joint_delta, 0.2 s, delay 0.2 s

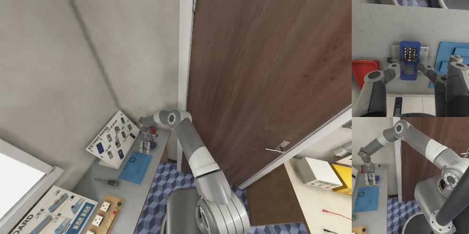R joints -14 78 36 66 -63 59 -121, 625 370 58, 0 0 -100, -95 30 0, 27, tips 0 -26 176, 30 106 172, 0 24 179, -30 105 172. Torso joints 909. Base. Camera 21 153 1000, 70 -3 -71, -5 -100 0

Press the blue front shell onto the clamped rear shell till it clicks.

R498505499495500498500485t500505498i500505496m500491497r500500500 B500500500
